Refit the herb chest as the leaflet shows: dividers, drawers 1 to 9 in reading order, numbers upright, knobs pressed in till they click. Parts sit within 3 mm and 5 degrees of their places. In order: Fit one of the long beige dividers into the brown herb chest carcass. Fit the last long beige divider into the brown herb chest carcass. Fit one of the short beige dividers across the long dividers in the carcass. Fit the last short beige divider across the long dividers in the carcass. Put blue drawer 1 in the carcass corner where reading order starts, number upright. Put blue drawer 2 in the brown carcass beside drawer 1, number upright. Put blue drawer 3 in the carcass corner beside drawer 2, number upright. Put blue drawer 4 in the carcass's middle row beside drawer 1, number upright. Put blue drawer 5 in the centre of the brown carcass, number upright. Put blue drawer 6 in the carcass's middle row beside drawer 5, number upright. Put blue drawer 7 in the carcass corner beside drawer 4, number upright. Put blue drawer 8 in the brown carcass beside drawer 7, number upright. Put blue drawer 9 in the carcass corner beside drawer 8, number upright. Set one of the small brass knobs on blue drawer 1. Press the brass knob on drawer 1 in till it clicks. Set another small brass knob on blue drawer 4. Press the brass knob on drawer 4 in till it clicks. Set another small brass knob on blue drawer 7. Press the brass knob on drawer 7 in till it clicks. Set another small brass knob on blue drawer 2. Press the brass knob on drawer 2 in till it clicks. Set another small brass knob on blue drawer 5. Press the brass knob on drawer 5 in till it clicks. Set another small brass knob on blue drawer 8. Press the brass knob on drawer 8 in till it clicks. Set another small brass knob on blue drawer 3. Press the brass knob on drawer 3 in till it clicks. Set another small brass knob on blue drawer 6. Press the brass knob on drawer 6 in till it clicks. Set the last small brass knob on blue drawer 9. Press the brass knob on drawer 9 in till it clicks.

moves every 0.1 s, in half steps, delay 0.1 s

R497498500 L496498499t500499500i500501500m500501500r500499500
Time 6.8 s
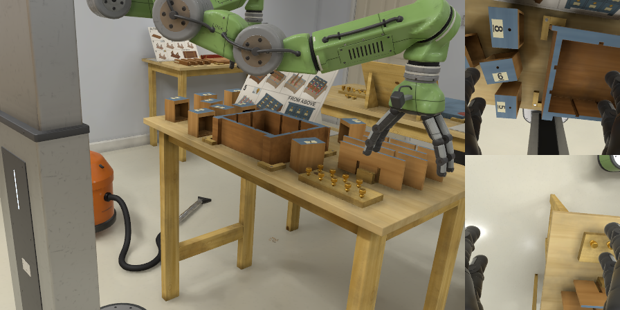C518 R585563459500600500430500572126t518426647i518574647m482574647r482426647e512516479 L517546634500600500569500428126t518574647i518426647m482426647r482574647e451498597

R498498509500504500500t500506500i500494500m500494500r500506500 L489500501500498500500t500494500i500506500m500506500r500494500
R499500520500512500500t500512500i500489500m500489500r500511500 L478500505500494500500t500488500i500512500m500512500r500488500
R502502544500528500500t500511500i500489500m500489500r500511500 L457502514500488500500t500489500i500512500m500512500r500488500
R506506568500544500500t500509499i500490499m500490499r500511499 L434506520500480500500t500491500i500511500m500511500r500489500
R509510589500556500500t500506500i500489500m500489500r500511500 L413510526500474500500t500494500i500511500m500511500r500489500
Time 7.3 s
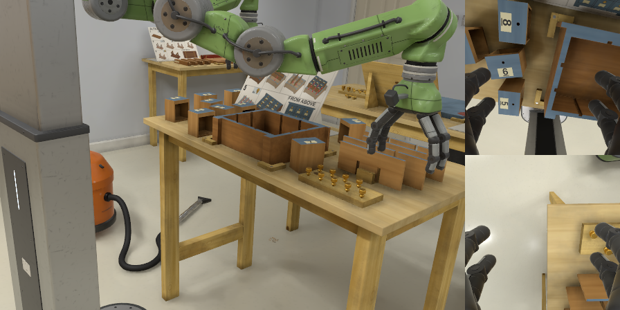C518 R586563463500600500438500579111t518437647i518564647m482564647r482436647e512517481 L513546635500600500573500431110t518563647i518437647m482437647r482563647e448500597

R510510600501562498500t500505500i500489500m500489500r500511500 L402510530500472500500t500495500i500504500m500504500r500496500
R510510606501566498500t500506500i500488500m500488500r500512500 L396510530499470502500t500495500i500504500m500504500r500496500
R512510607500568500500t500507500i500489500m500489500r500511500 L395510532499468502500t500497500i500501500m500501500r500499500
R513512605500570500500t500508500i500489500m500489500r500511500 L396510530499466502500t500497501i500514500m500514500r500486500e438510492
R513512605501570498500t500508500i500488500m500488500r500512500 L396510527499468502500t500501500i500502500m500502500r500498500
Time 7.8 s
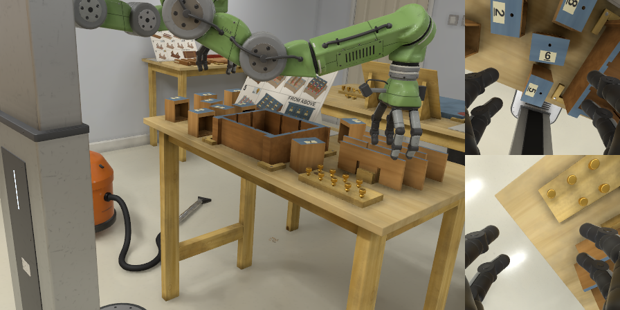C518 R589567492499600500497500600082t518448647i518546647m482546647r482455647e514521492 L485549644501600500590499455092t518554647i518446647m482446647r482554647e430509596

R512512607501568498500t500508500i500488500m500488500r500512500 L393512528499468502500t500499500i500502500m500502500r500498500
R512510607501568498500t500509500i500488500m500488500r500512500 L392512526500468503500t500498499i500496499m500496499r500504499e445504488
R511510601501566498500t500509500i500488500m500488500r500512500e511496527 L393512525500468503500e449504489
R511508593501560498500t500511500i500488500m500488500r500512500e515484541 L393510525499468502500i500498500m500498500r500502500
R506506573501548498500t500512500i500494500m500494500r500506500 L391510523499468502500
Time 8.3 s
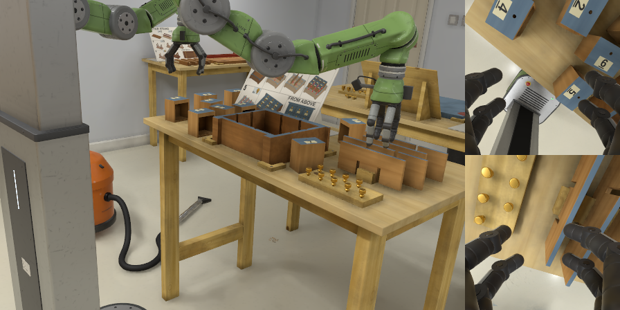C518 R593571520500600500556500583051t518461647i518528647m482528647r482472647e518520504 L458552651501600500599499483087t518552647i518449646m482449646r482551646e414512592

R504502548501532498500t500512500i500494500m500494500r500506500 L393510522499468502500
R501502524501516498500t500512500 L392512519499468502500
R499498507501506498500t500504499i500491498m500491498r500509498 L392510519500468503500
Rt500511496i500480493m500480493r500520493 L394510518500468503500
Rt500502499i500498499m500498499r500502499 L394512518500468503500
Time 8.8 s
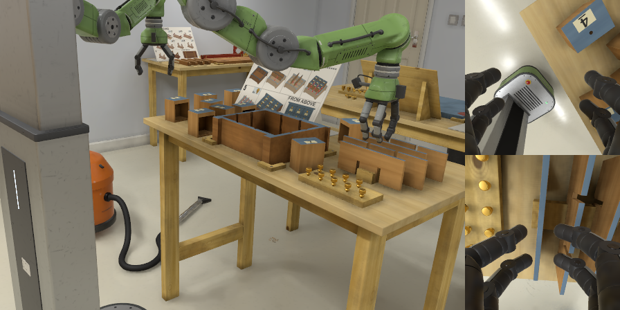C518 R594572530500600500572500569025t518477646i518518646m482518646r482482646e520518509 L430555657501600500599499513088t518552646i518448647m482448647r482552647e403514588

Rt500509498i500492497m500492497r500508497 L393512515499468502500
Rt500498503i500511504m500511504r500489504 L393512515499468502500
Rt500498502 L392512513502468501500
Ri500509503m500509503r500491503 L392512513502468501500
R498498499 L397510510500470503500
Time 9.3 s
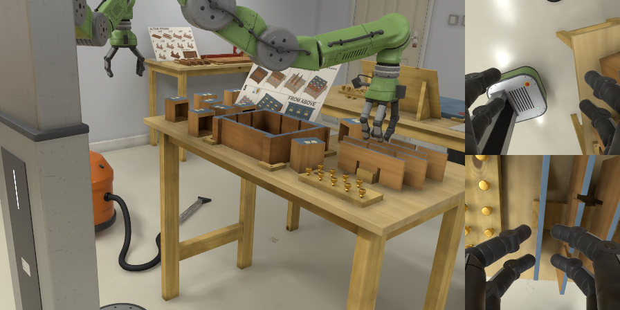C518 R594572530500600500572500570021t518480647i518518646m482518646r482482646e520518509 L402558661501600500591499542088t518552646i518448647m482448647r482552647e395517587

L409508509499472502500
L428506508499478502500
L451504506502486501500
L475502502502494501500
L490498499
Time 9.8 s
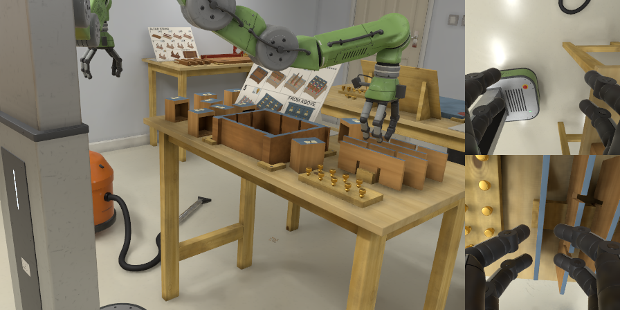C518 R594572530500600500572500570024t518480647i518520647m482520647r482480647e520518509 L383560663501600500581499559088t518552646i518448647m482448647r482552647e390518589

hold
hold
L498500499
hold
hold
R497498497
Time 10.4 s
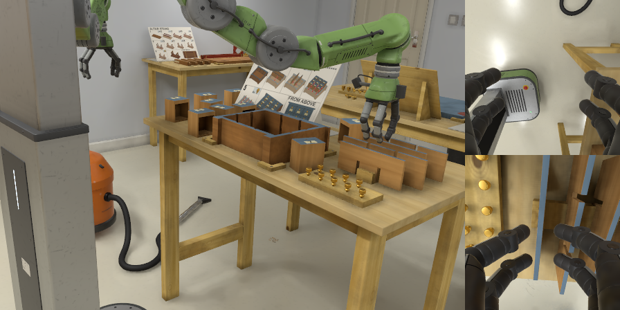C518 R595572529500600500572500570024t518480647i518520647m482520647r482480647e520518509 L382560663500600500581500559088t518552646i518448647m482448647r482552647e390518589

hold
R497498497
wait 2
B501500500
B506502498
B515505495
B526508491
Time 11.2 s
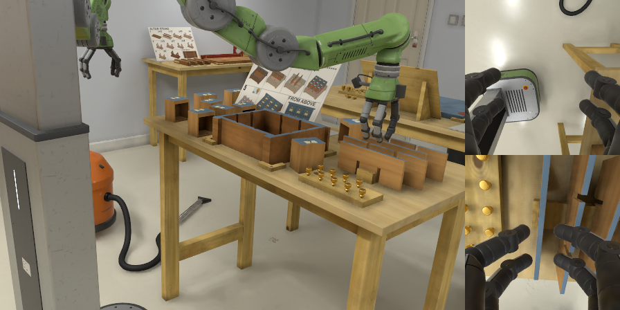C518 R595572529500600500572500569024t518480647i518520647m482520647r482480647e521518510 L383560664500600500581500559088t518552646i518448647m482448647r482552647e391518590

L501504506 B536510488
B543512486
B548514485
R500500503 B551515484
B551515483
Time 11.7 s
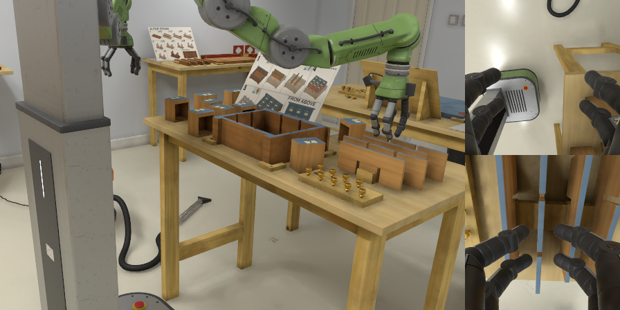C518 R605572539500600500575500566024t518480647i518520647m482520647r482480647e531518522 L400560683500600500584500555088t518552646i518448647m482448647r482552647e404518608

B548514484
B544513485
B538511487
B530508490
B520505494
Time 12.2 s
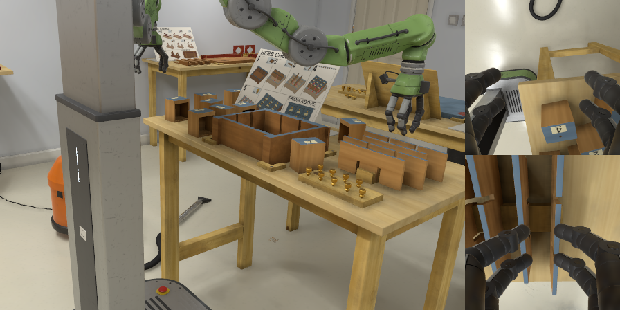C518 R618572550500600500578500562024t518480647i518520647m482520647r482480647e543518537 L421561704500600500586500550088t518552646i518448647m482448647r482552647e422518630

L496496495 B509503497
hold
hold
hold
hold
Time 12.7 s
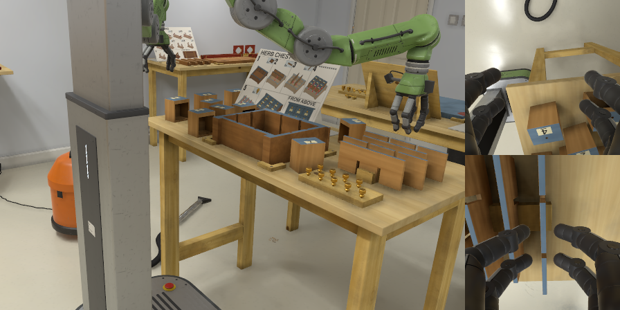C518 R623572553500600500579500561024t518480647i518520647m482520647r482480647e546518540 L427560710500600500587500549088t518552646i518448647m482448647r482552647e426518635

hold
hold
hold
hold
hold
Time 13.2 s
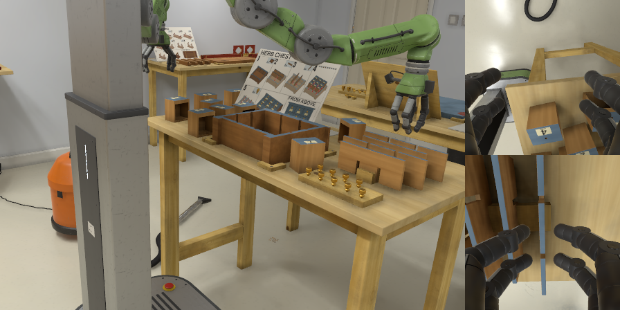C518 R623572553500600500579500561024t518480647i518520647m482520647r482480647e547518541 L427561710500600500587500549088t518552646i518448647m482448647r482552647e426518635

hold
R497512501
R498528503
R497542505
R498546503
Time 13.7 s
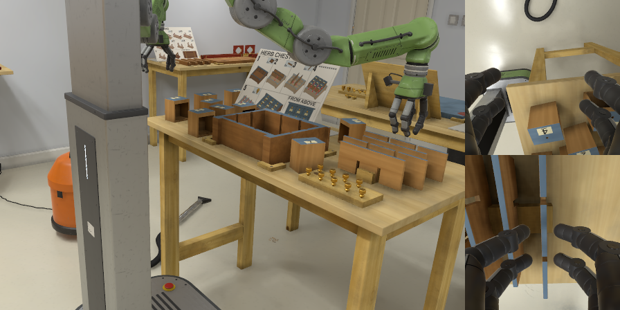C518 R622575553500600500579500561024t518480647i518520647m482520647r482480647e546519541 L427560710500600500587500549088t518552646i518448647m482448647r482552647e426518635

R497542501
R497530498
R497514498
R498504499
hold
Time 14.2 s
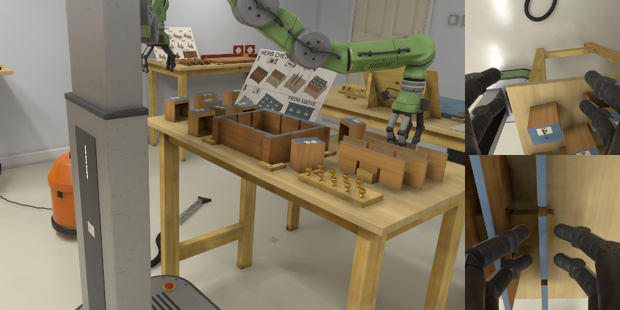C518 R622584553500600500579500561024t518480647i518520647m482520647r482480647e546520541 L427560710500600500587500549088t518552646i518448647m482448647r482552647e426518635

Rt500503500i500497500m500497500r500503500
Rt500505500i500495500m500495500r500505500
Rt500505500i500495500m500495500r500505500
Rt500505500i500494500m500494500r500506500
Rt500505500i500494500m500494500r500506500
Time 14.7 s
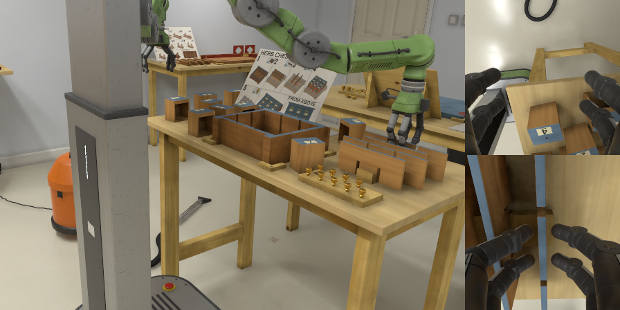C518 R622584553500600500579500561016t518484647i518516647m482516647r482484647e546520541 L427560710500600500587500549088t518552646i518448647m482448647r482552647e426518635

Rt500505500i500494500m500494500r500506500
Rt500505500i500494500m500494500r500506500
Rt500505500i500494500m500494500r500506500
Rt500505497i500491496m500491496r500509496
Rt500515491i500477487m500477487r500523487
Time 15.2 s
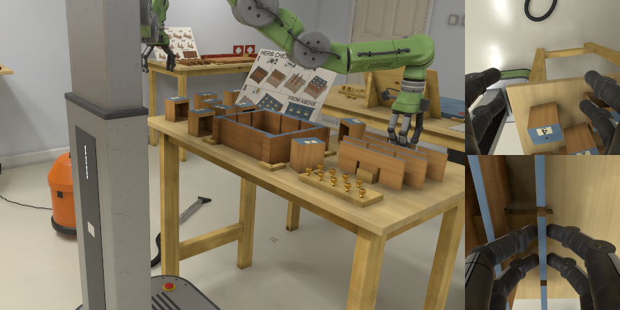C518 R622584553500600500579500561005t518490647i518511648m482511648r482490648e546520541 L427560710500600500587500549088t518552646i518448647m482448647r482552647e426518635

Rt500524486i500466477m500466477r500534477
Rt500526485i500465476m500464475r500536475
R498494499m500465476
R497484498
R497474498r500535476
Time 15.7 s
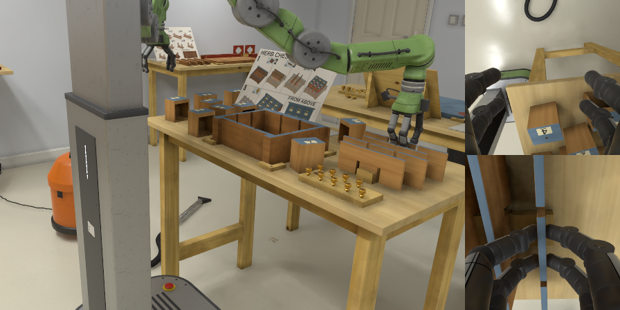C518 R622584553500600500579500561001t518491646i518509646m482509646r482491646e546520541 L427560710500600500587500549088t518552646i518448647m482448647r482552647e426518635

R498462499
R497452501
R496440502
R488438507
R466448530
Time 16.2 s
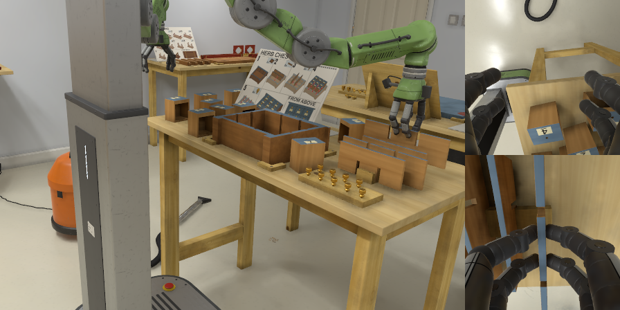C518 R622574554500600500579499561001t518491646i518509646m482509646r482491646e546519541 L427560710500600500587500549088t518552646i518448647m482448647r482552647e426518635

R440464554
R425476570497500501500
R421480575
R420482574
R419484571
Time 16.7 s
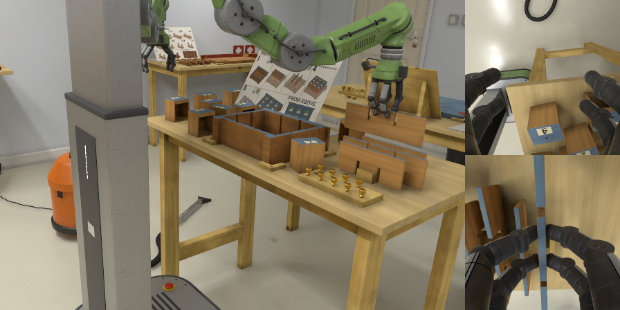C518 R608564567501600499579499561001t518491646i518509646m482509646r482491646e536523546 L427560710500600500587500549088t518552646i518448647m482448647r482552647e426518635

R415486566
R411484561
R408484556500500500500
R405484550
R401484545499500502500
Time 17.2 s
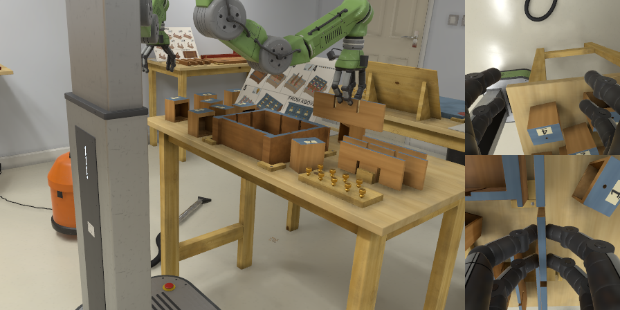C518 R585560585502600499579499561001t518491646i518509646m482509646r482491646e521526551 L427560710500600500587500549088t518552646i518448647m482448647r482552647e426518635

R400484539
R397484532499500502500
R397484528
R396486527499500502500
R397490525
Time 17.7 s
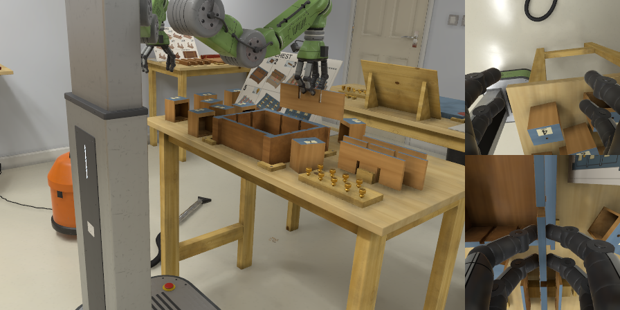C518 R559556595503600498579499561001t518491646i518509646m482509646r482491646e504522548 L427561710500600500587500549088t518552646i518448647m482448647r482552647e426518635

R412506521
R430526516
R458534508
R486530500
R499516497
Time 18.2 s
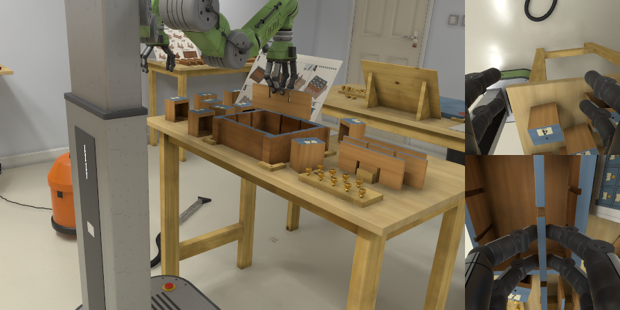C518 R538559601502600498579499561001t518491646i518509646m482509646r482491646e495524543 L427561710500600500587500549088t518552646i518448647m482448647r482552647e426518635

hold
hold
hold
hold
hold
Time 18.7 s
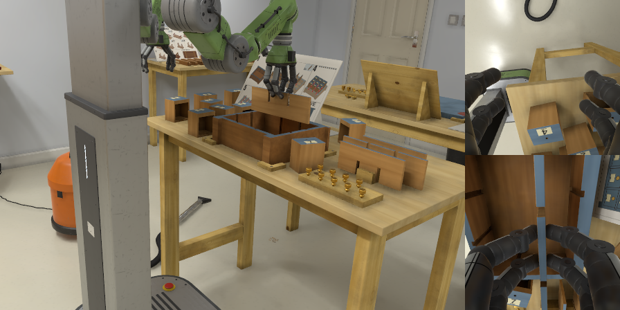C518 R538561600502600498579500561001t518491646i518509646m482509646r482491646e495526543 L427561710500600500587500549088t518552646i518448647m482448647r482552647e426518635

R502500497
hold
hold
hold
R496500499
R493502500499500502500
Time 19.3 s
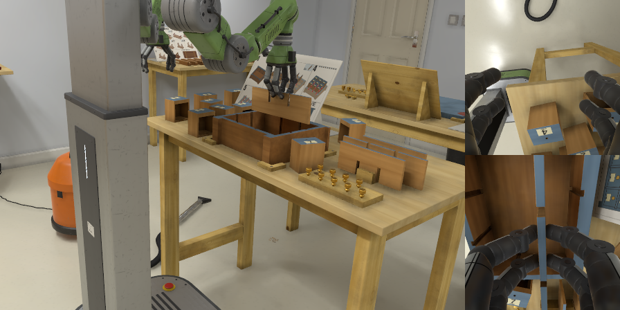C518 R539561600502600498579500561001t518491646i518509646m482509646r482491646e495526543 L427561710500600500587500549088t518552646i518448647m482448647r482552647e426518635

R496506499
R499510497e500502500
R499512497e499502497
R499512497e499502497
R498510496e499502497
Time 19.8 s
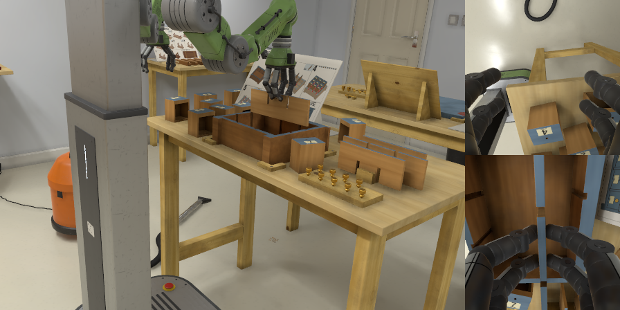C518 R538563601501600497579501561001t518491646i518509646m482509646r482491646e495526543 L427561710500600500587500549088t518552646i518448647m482448647r482552647e426518635

R498508496e499500497
R497504501e500498500
R496502502e502496501
R497502501502500501500e501498498
R499504497503500502500e499500494
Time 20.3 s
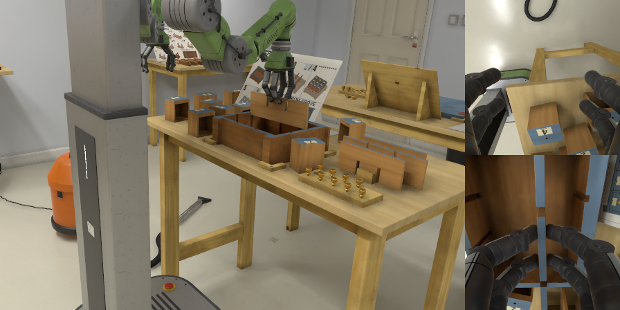C518 R537565601501600497579501561001t518491646i518509646m482509646r482491646e494526543 L427561710500600500587500549088t518552646i518448647m482448647r482552647e426517635

R501504496503500502500e499502494
R501504496503500502500e501504496
R501504496e499504497
R501502496e501504498
R501500496e500502500
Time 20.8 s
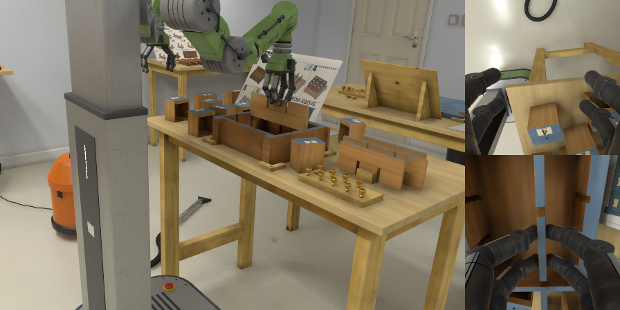C518 R538567601499600500580501561001t518491646i518509646m482509646r482491646e494527542 L427561710500600500587500549088t518552646i518448647m482448647r482552647e426518635

Re500500500
hold
hold
R499510497
R499524497
R499542497
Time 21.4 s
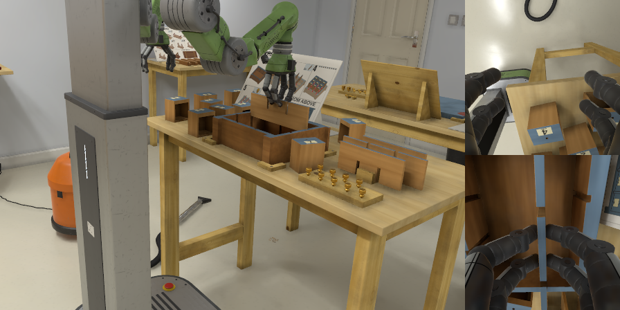C518 R538568601499600500579501561001t518491646i518509646m482509646r482491646e494527542 L427561710500600500587500549088t518552646i518448647m482448647r482552647e426518635

R499554497
R499554497
R498548499
R498534499
R499522497
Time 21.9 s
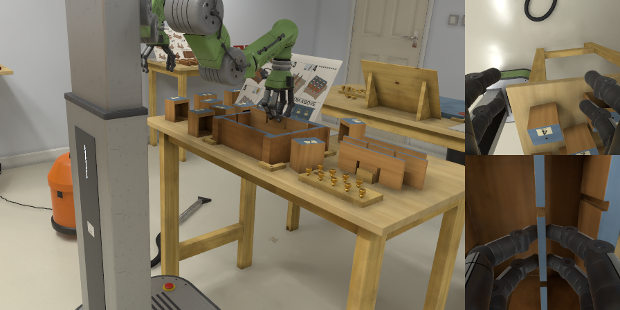C518 R538581601499600499579501561001t518491646i518509646m482509646r482491646e493534541 L427561710500600500587500549088t518552646i518448647m482448647r482552647e426518635

R499510497
hold
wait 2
R499500497t500513494i500481490m500481490r500520490
Rt500499500i500499500m500499500r500501500
Ri500501500m500501500r500499500
